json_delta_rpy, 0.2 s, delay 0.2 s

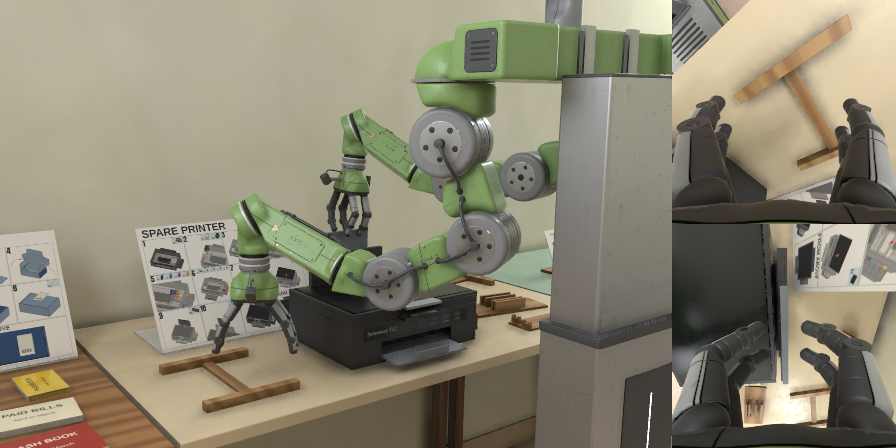R 669 -3 247, 5 9 -99, 100 1 5, 39, tips 19 -28 147, 18 27 146, -18 27 147, -18 -27 147. L 423 384 92, 0 0 -100, 56 83 0, 126, tips 19 74 147, 18 -74 146, -18 -74 147, -18 74 147. Base. Camera -786 1013 567, 82 -55 -17, -56 -83 0

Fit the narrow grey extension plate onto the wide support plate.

{"right": {"position": {"x": 0.3, "y": -0.6, "z": 7.2}, "grip": 0.74, "thumb": {"thumb_x": 0.0, "thumb_y": -11.1, "thumb_z": 0.1}, "index": {"index_x": 0.0, "index_y": 11.8, "index_z": 0.1}, "middle": {"middle_x": 0.0, "middle_y": 11.6, "middle_z": 0.2}, "ring": {"ring_x": 0.0, "ring_y": -11.7, "ring_z": 0.0}}}
